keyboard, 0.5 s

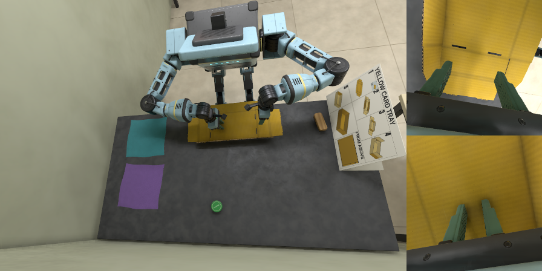R -152 1218 536, 33 94 -1, -3 0 -100, 26. L 65 1120 527, -14 99 0, 2 0 100, 70. Base. Camera 2036, -20 91 36, 98 21 0

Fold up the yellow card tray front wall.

R> a5 s29 x1 B -29 1 0.2
